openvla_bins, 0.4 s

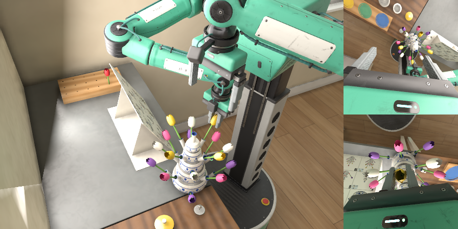R 159 29 1145, -7 75 66, 69 51 -51, 24. L 92 -51 701, -3 72 69, -69 -52 51, 110. Base. Camera 1862, 2 -73 -69

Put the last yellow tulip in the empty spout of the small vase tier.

126 132 129 128 128 128 54 128 128 128 128 128 128 255 128 128 128
